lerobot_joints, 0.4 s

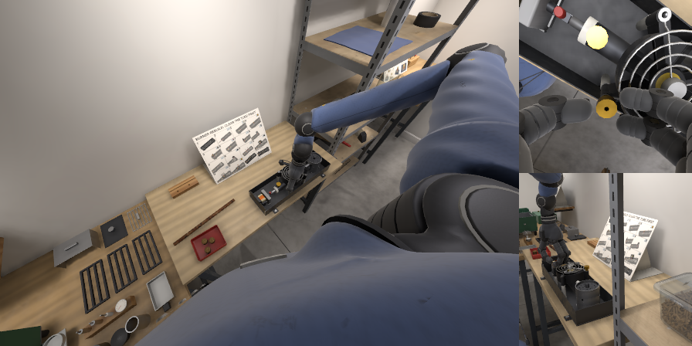R joints 90 65 -123 129 -64 -20 -163, 483 -385 956, 0 -1 -100, 67 -74 1, 25, tips 0 -25 159, 15 23 160, -15 22 160. Torso joints 919. Base. Head -24 55. Camera 119 -40 1724, 53 -23 -82, -41 -91 -1
{"j1.pos": 90.3, "j2.pos": 65.1, "j3.pos": -123.1, "j4.pos": 128.5, "j5.pos": -63.6, "j6.pos": -20.2, "j7.pos": -163.3, "grip.pos": 16, "thumb_x.pos": 0.0, "thumb_y.pos": -24.6, "thumb_z.pos": 158.9, "index_x.pos": 15.2, "index_y.pos": 22.8, "index_z.pos": 160.4, "middle_x.pos": -15.2, "middle_y.pos": 22.4, "middle_z.pos": 160.4, "t1.pos": 919.1, "forward.pos": 0.0, "left.pos": 0.0, "turn_left.pos": 0.0, "pan.pos": -23.9, "tilt.pos": 54.8}

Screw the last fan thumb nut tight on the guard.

{"j1.pos": 90.2, "j2.pos": 65.3, "j3.pos": -123.1, "j4.pos": 128.6, "j5.pos": -63.4, "j6.pos": -20.3, "j7.pos": -163.4, "grip.pos": 10, "thumb_x.pos": 0.0, "thumb_y.pos": -19.5, "thumb_z.pos": 158.9, "index_x.pos": 15.2, "index_y.pos": 17.8, "index_z.pos": 160.4, "middle_x.pos": -15.2, "middle_y.pos": 17.4, "middle_z.pos": 160.4, "t1.pos": 919.1, "forward.pos": -0.1, "left.pos": 0.0, "turn_left.pos": -0.1, "pan.pos": -23.9, "tilt.pos": 54.8}
